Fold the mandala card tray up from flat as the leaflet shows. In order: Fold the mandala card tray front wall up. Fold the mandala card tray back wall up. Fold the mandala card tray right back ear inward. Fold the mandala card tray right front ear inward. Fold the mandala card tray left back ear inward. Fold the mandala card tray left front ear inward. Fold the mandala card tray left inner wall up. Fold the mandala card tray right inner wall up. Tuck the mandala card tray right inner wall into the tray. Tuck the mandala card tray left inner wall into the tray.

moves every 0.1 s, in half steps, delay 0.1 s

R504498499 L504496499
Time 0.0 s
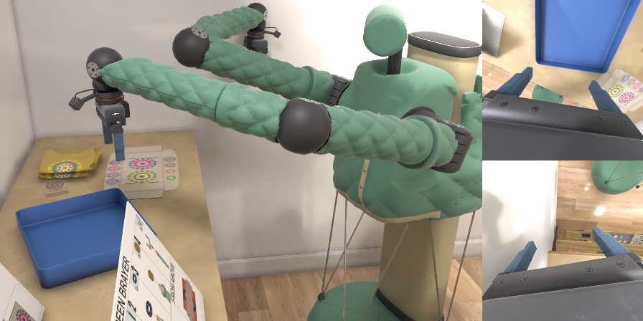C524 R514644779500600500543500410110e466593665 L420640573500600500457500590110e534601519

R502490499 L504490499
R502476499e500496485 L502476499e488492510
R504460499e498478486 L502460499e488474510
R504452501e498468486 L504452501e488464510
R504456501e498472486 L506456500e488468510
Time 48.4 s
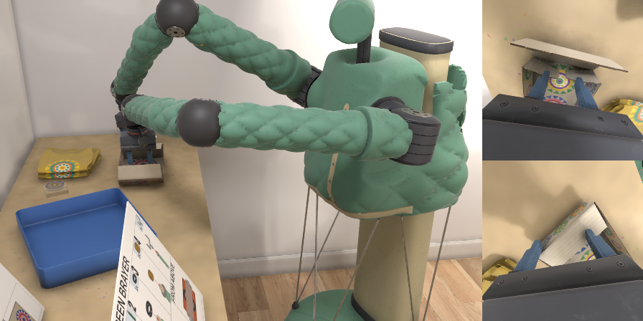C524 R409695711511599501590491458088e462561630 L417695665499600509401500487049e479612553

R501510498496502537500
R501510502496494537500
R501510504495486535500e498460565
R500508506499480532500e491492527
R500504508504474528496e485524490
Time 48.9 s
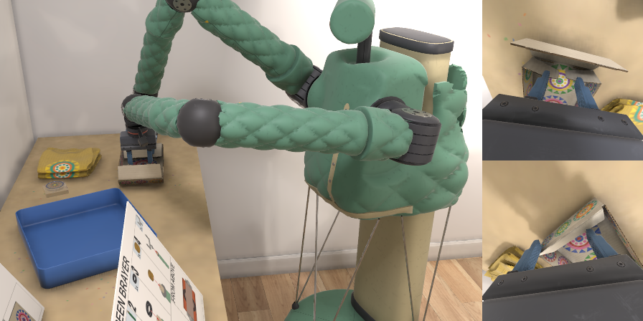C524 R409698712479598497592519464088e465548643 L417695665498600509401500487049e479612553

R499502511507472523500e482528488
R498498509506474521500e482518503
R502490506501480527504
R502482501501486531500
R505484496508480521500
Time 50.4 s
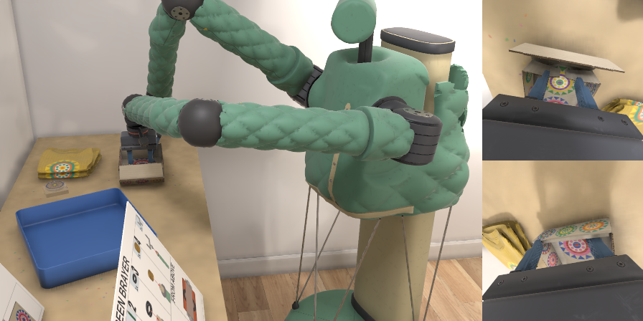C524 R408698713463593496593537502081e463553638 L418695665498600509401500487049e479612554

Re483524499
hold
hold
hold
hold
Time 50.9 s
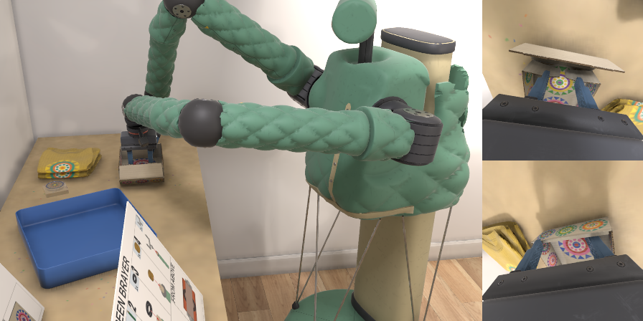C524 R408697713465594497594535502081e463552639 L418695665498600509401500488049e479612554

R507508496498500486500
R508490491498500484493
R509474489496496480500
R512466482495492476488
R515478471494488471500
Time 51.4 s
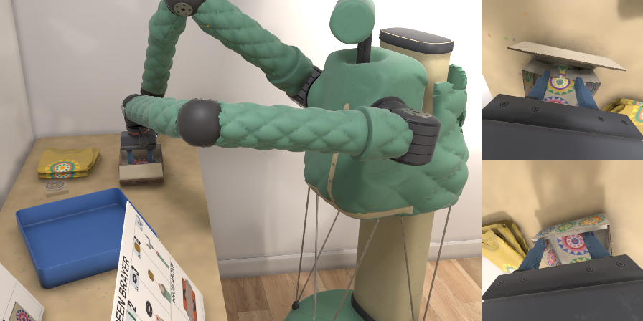C524 R409694711476597494597524505067e467550637 L418695666499600509401500488049e479612554

R515502465493484469493
R513530471491484469500
R508550483490486472500
R504552493493492481500e450550521
R501542498 L501506498499498498518
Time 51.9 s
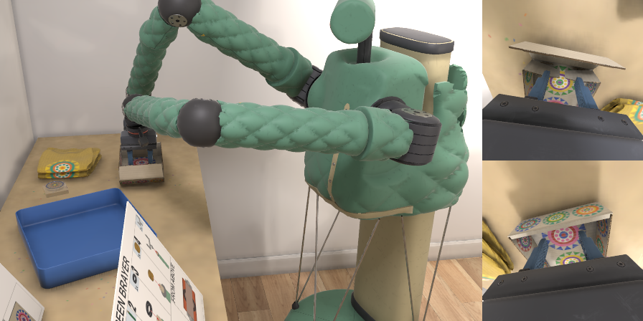C524 R411702705502599485599500516060e459559637 L418695666498600509401500488049e479612553

R504524499 L501482496
R504512499 L502452491498500499509
R504506499 L505424482495498495500
R504504499 L509408466493494491494
L514440434493492490500
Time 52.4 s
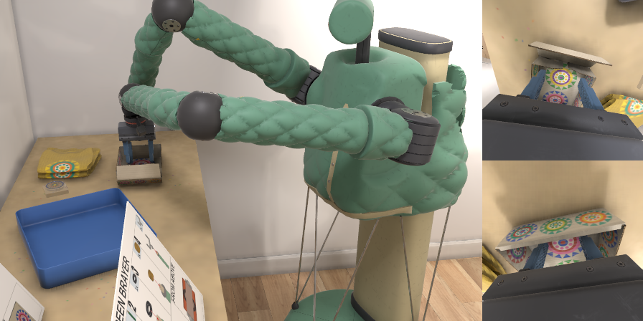C524 R411706705502599485599500516060e457561638 L418683663501600507401502486058e481607552

L516490410492494488507e513496452
L510538420495496481500e503532466
L505572453497498476503
L502580485502500477500
R502504501 L500568500503500480500
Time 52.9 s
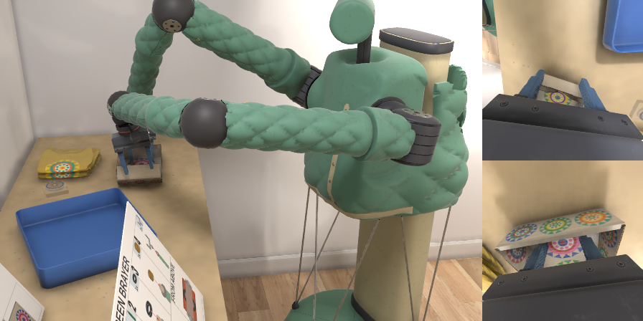C524 R411706705502599485599500516059e457561638 L420690646517598503403518481068e483608543

L502540501
L504512501
hold
L502496499500500500500
L499496504499500498503
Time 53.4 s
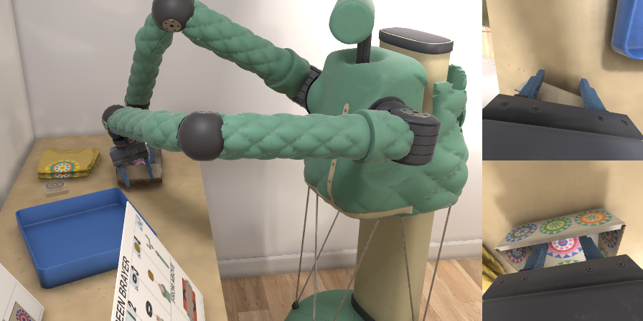C524 R411706705502599485599500516059e457561638 L420697646524597504405524482068e481616545

L489492526498494492500
L481486551497486488507
L481480566493476491500
L487480564491470496505
L491486550490466501500
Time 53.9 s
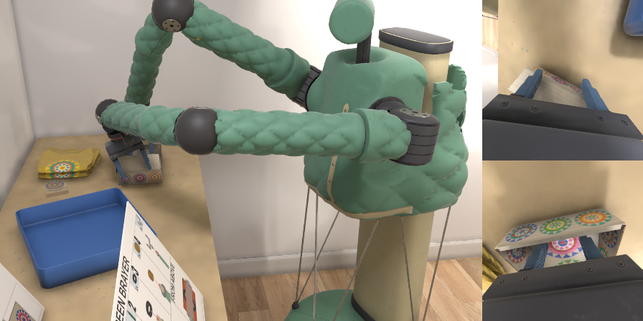C524 R411706705503599485599500516059e457561638 L416694657530595504410530468080e478618557

L495494533489464505504
L497498520489466512500
L500502515490468517500
L501506512493474525500e504472505
L500510508492480531503e505464505
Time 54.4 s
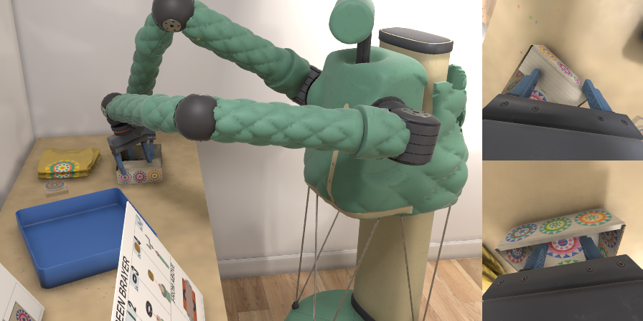C524 R411706705502599485599500516060e457561638 L414694665520598503422518440084e477612565

L501510504493490535500
L502512499494498537500
L501510496496508537500
L500510494495514535500
L501508489492520531500
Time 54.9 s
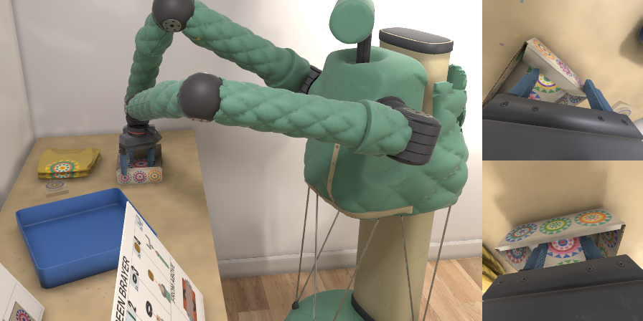C524 R411706705502599485599500516060e457561638 L414697665488599498423489437087e480600564

L503504489491526526496
L503500489489528520500
L503498489489526520500
L504492491490516524510
L503484495489512528500
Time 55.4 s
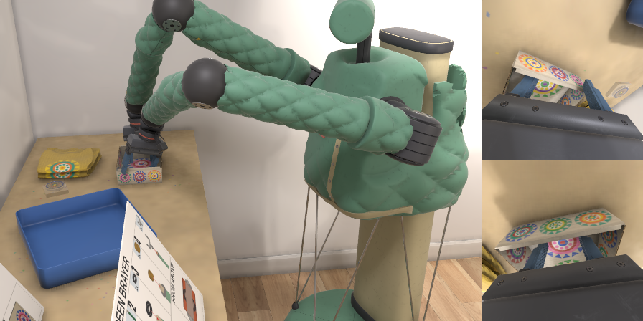C524 R411706705502599485599500516060e457561638 L414698663463593496417464457084e483589564

L502484501486520516500e505476526
L502492508485528500488e499498517
L501500504489522491500
L501506498494512487484
L504508493496510487500
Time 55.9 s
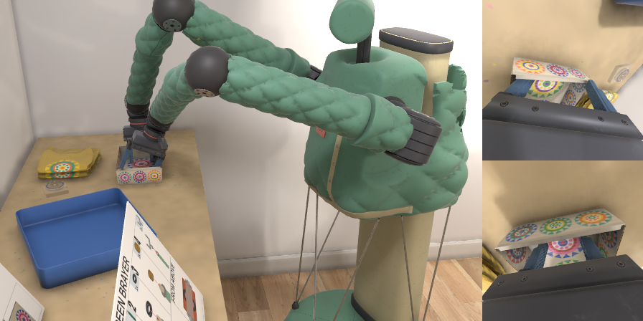C524 R411706705503599485599500516060e457561638 L414697665458591495413458475085e484585568

L504512491497510488497
L504516491496508487500
L504520493498506484500
L503526497503500480500
L503528497505496480500
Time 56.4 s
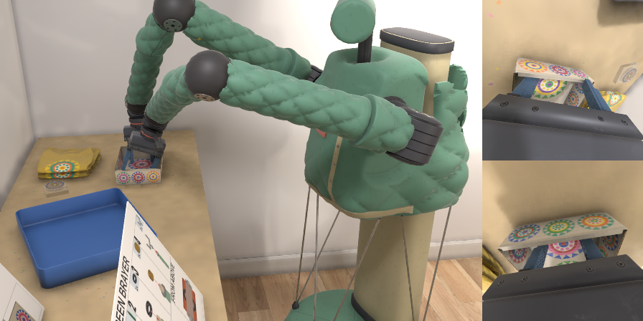C524 R412706705503599485599500516060e457561638 L414698664463593495410463479081e483588566

L503530497503496482500
hold
hold
hold
L502500501506500486500
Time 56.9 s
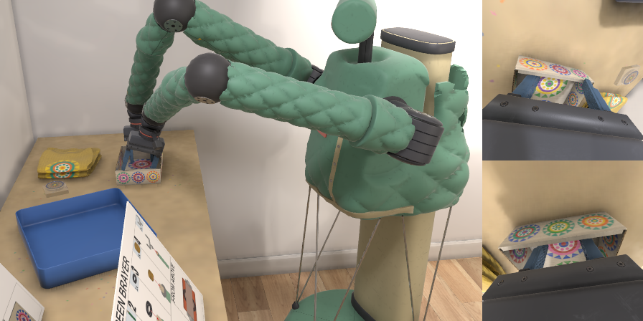C524 R412706705502599485599500516060e457562638 L414697664466594495409466477080e483589566

R500500500 L502468506512502484503
R500478500 L504426499519502480503
R502450499 L513394486523502479518
R506418498 L522390467519502478500e515498429
R508400500501498502512 L527398455510502476526
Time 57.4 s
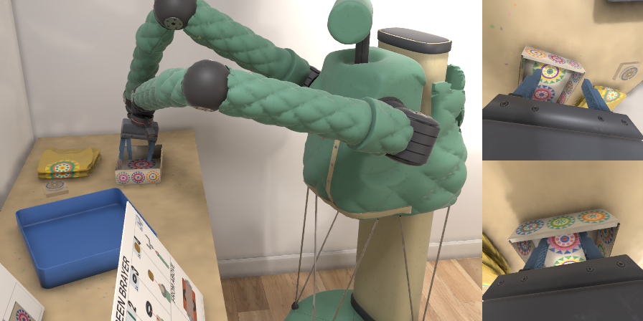C524 R411700705503599485599500516060e460559636 L414682663478597509405481475079e485590555

R509398510 L521418459505500480500
R508404521500500500534e527468501 L514442469502500485500
R509412531e524468510 L508470483
R513420538500500500513 L503490495
R515436531 L502498499499500498500
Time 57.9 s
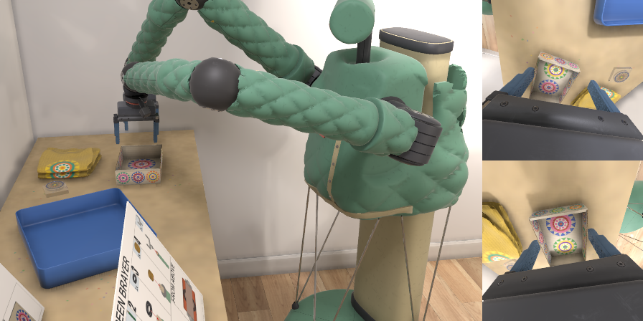C524 R413675710502599485599501516103e472546635 L418666655491599512403494476105e489586544

R512450521
R509472510 L503498497
hold
hold
hold
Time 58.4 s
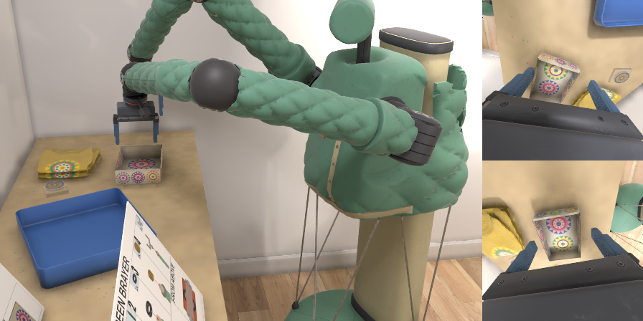C524 R415666714502599485599501517105e476541636 L418667654492599512403495476105e489586544

R502498501
hold
L504496499
R504498501
hold
L504498499
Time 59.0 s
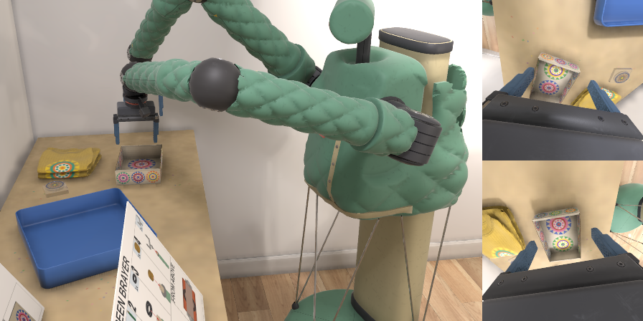C524 R415667714502599485599501517105e475541636 L418666654492599512403495476105e489586544

hold
hold
hold
hold
hold
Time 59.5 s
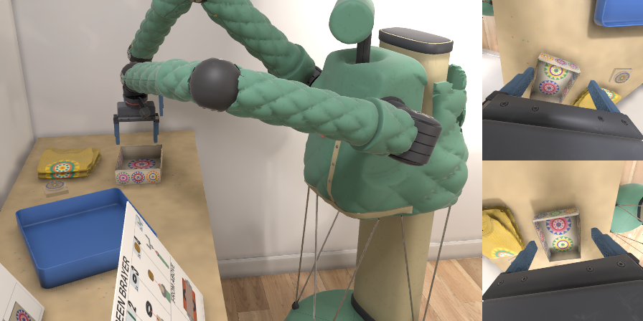C524 R415667714502599485599501517105e475541637 L418667654492599512403495476105e489586544

hold
hold
hold
hold
hold
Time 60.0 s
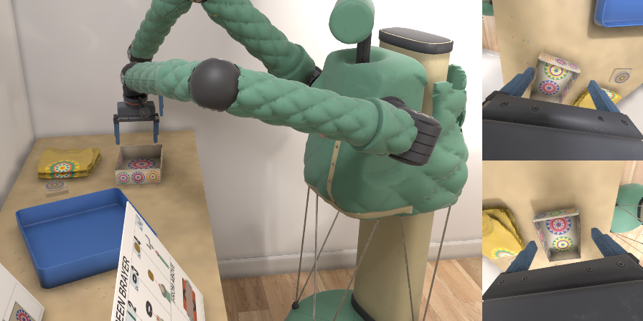C524 R415667714502599485599501517105e475541637 L418667654492599512403495476105e489586544

done
